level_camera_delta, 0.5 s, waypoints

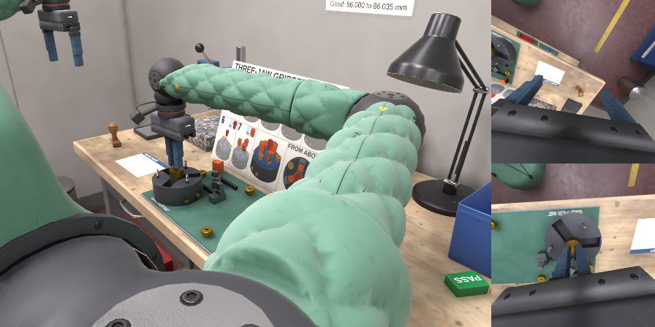R -173 411 910, 0 100 0, -75 0 66, 12. L -472 192 1085, 0 100 0, -80 0 61, 110. Camera 508, 0 41 91, 100 0 0

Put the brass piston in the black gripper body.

R501509499500500500488 L500500500
